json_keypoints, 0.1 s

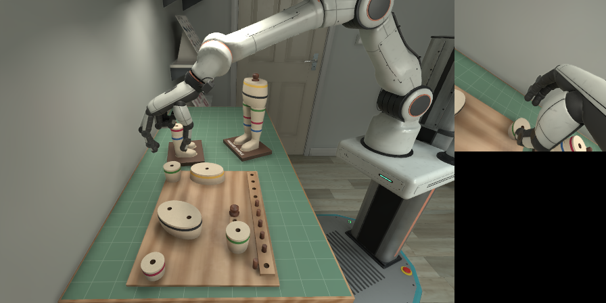R 828 -167 159, 5 -1 -100, 93 -37 5, 63, tips 21 24 176, 34 108 178, 9 109 178, -14 57 94, -30 56 85. Base. Camera 910 465 492, -34 -80 -50, -92 39 1
{"arm": {"points": [822.3, -165.6, 279.3, 789.7, -151.3, 157.4, 866.6, -182.0, 161.4], "thumb": [21.5, 24.4, 176.3], "index": [33.7, 108.2, 177.7], "middle": [9.2, 109.1, 177.9], "ring": [-14.2, 57.2, 93.6], "little": [-30.3, 55.7, 84.7]}, "base": [0.0, 0.0, 0.000]}

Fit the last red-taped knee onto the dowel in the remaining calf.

{"arm": {"points": [840.1, -115.9, 270.8, 807.0, -102.3, 148.9, 885.4, -128.8, 152.9], "thumb": [21.6, 25.2, 176.3], "index": [33.8, 108.0, 177.7], "middle": [9.2, 109.2, 177.8], "ring": [-14.3, 57.2, 93.8], "little": [-29.9, 55.8, 84.7]}, "base": [0.0, 0.1, 0.000]}
